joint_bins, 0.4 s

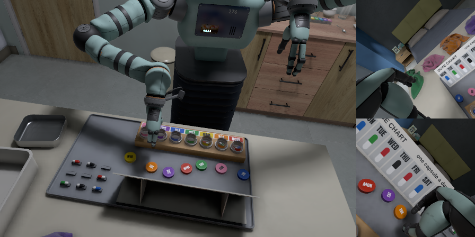R joints 58 64 -60 116 65 -90 104, 512 -224 96, 0 0 -100, 99 -15 0, 11, tips 12 22 104, 13 56 105, 6 36 62. L joints 122 65 -80 113 118 -99 107, 474 107 391, 0 0 -100, -100 0 0, 81, tips 13 10 103, 18 -89 104, 3 -90 105. Torso joints 246. Base. Camera 1042 -196 721, -71 5 -70, 0 100 7

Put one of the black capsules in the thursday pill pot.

113 163 133 99 126 195 66 35 128 128 128 128 128 128 128 128 128 128 128 128 128 128 128 128 255 128 128 128 128 128 128 128 128 128 128 128 128 128
